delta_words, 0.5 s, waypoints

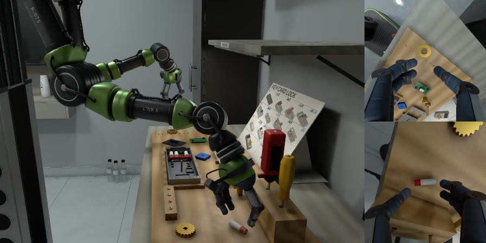R 132 405 641, 11 99 11, -63 -2 78, 54, tips 0 -36 146, 12 35 147, -12 35 147. L -45 297 1413, -1 100 0, 79 1 62, 31, tips 0 25 146, 12 -23 147, -12 -23 147. Base. Camera 465, 0 27 96, 100 0 0

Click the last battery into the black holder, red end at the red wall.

R left 1 down 18 tipaway 0t500500500i500500500m500500500 L right 0 open 1t500500500i500500500m500500500 B500500500
